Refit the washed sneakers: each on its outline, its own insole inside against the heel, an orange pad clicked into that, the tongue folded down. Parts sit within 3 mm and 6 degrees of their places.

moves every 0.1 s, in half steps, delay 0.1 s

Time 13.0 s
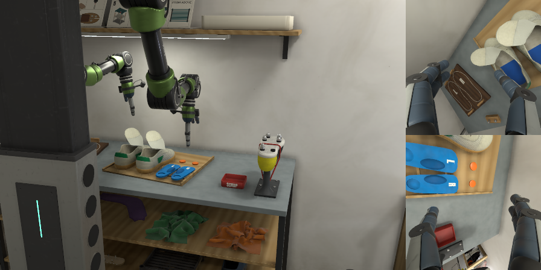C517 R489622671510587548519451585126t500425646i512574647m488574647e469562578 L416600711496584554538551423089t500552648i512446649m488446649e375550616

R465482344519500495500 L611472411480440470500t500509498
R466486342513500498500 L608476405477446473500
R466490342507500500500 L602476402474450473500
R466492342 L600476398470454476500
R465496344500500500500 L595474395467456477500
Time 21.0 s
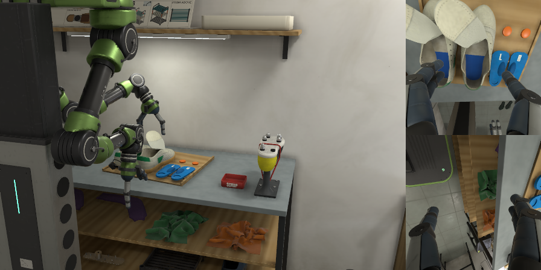C517 R438658591510593536525463589126t500425646i512574647m488574647e414585505 L441627693502600506592500461107t500562646i512439647m488439647e364592637

L504496493
hold
hold
L498498499501500498500
hold
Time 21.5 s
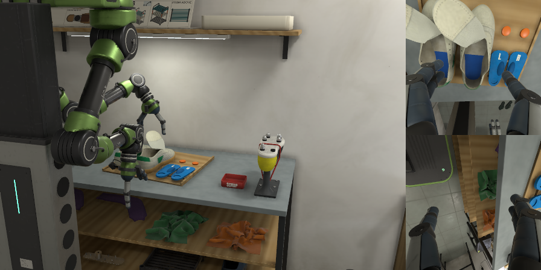C517 R438658591510593536525463589126t500425646i512574647m488574647e414585505 L442626692502600506592500461107t500562646i512439647m488439647e365592637

hold
hold
hold
L501520498
L503544502
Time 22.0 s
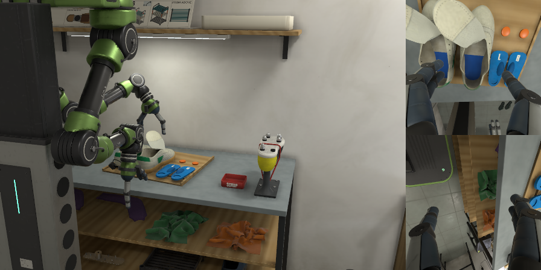C517 R438658591510593536525463589126t500425646i512574647m488574647e414585505 L442626692503600506592500461107t500562646i512439647m488439647e364592637

L509578505
L511598509
L511608509502502501500
L508604507
L505596503
